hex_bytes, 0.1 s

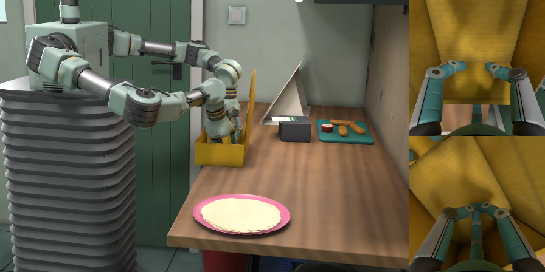R 80 541 1652, 22 95 24, 34 15 -93, 0, tips 0 -6 146, 5 2 146, -5 2 146. L 88 526 1796, -1 100 -5, -93 -2 -37, 52, tips 0 26 147, 26 -15 147, -39 -23 147. Base. Camera 558, 0 28 96, 100 -2 0

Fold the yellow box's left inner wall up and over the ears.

800800800800800800B168008008008008008008008008007F37F880D800800800AED8007EE8057E9809802800800800800800800
